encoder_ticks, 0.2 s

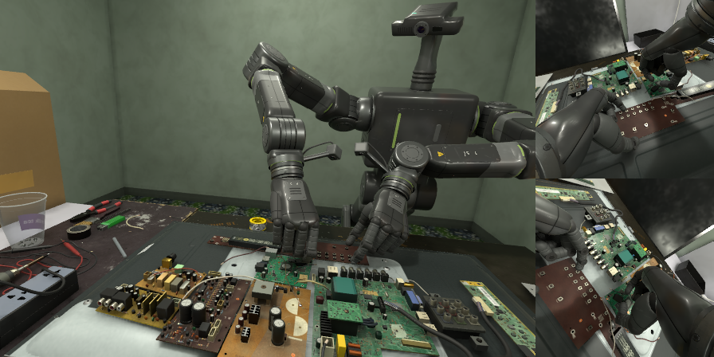R joints -46 133 29 90 116 -26 1, 586 -325 63, -8 -4 -100, 92 39 -9, 8, tips 17 31 107, 18 64 108, 7 44 74, -10 41 66, -22 39 60. L joints 90 -3 -95 84 37 -63 111, 523 -218 54, 3 -47 -88, -100 -1 -3, 38, tips 17 -9 124, 16 -81 125, 6 -44 70, -10 -41 62, -21 -39 57. Torso joints 175. Camera 1049 -310 324, -95 -16 -25, -17 98 4
1521,3561,2382,3069,3367,1748,2054,8,17,31,107,18,64,108,7,44,74,-10,41,66,-22,39,60,3075,2017,968,3009,2472,1332,3311,38,17,-9,124,16,-81,125,6,-44,70,-10,-41,62,-21,-39,57,175

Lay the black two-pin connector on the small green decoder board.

1533,3550,2396,3061,3378,1718,2035,8,17,31,106,18,63,108,7,44,75,-10,40,65,-21,39,59,3072,2016,966,3005,2473,1333,3309,24,16,-13,124,15,-78,125,6,-44,70,-10,-41,62,-21,-39,57,175
